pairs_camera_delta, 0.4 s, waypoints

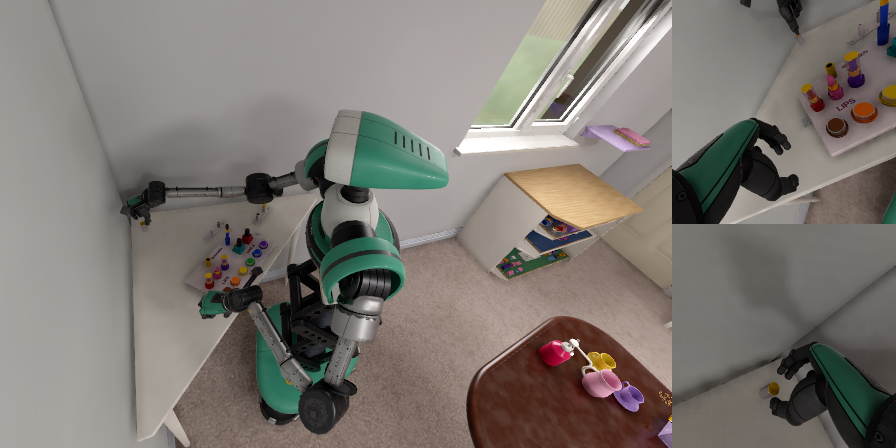R -733 -19 1149, -25 67 70, -83 -52 20, 35, tips 15 22 124, 24 71 125, 6 72 125, -10 40 66, -21 39 59. L -378 282 975, -23 67 70, 94 35 -3, 38, tips 15 -21 125, 24 -73 126, 6 -73 126, -10 -40 66, -21 -39 60. Base. Camera 1019, 23 -68 -70

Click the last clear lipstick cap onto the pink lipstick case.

R: position x=-4 y=+12 z=+11 rotation rx=+0.1 ry=-0.2 rz=+0.2 grip=+1 thumb thumb_x=+0 thumb_y=+1 thumb_z=+0 index index_x=+0 index_y=-1 index_z=+0 middle middle_x=+0 middle_y=-1 middle_z=+0 ring ring_x=+0 ring_y=+0 ring_z=+0 little little_x=+0 little_y=+0 little_z=-1 | L: position x=+0 y=+0 z=+0 grip=+1 thumb thumb_x=+0 thumb_y=+0 thumb_z=+0 index index_x=+0 index_y=+0 index_z=+0 middle middle_x=+0 middle_y=+0 middle_z=+0 ring ring_x=+0 ring_y=+0 ring_z=+0 little little_x=+0 little_y=+0 little_z=+0 | base forward=+0 left=+0 turn_left=+0.0
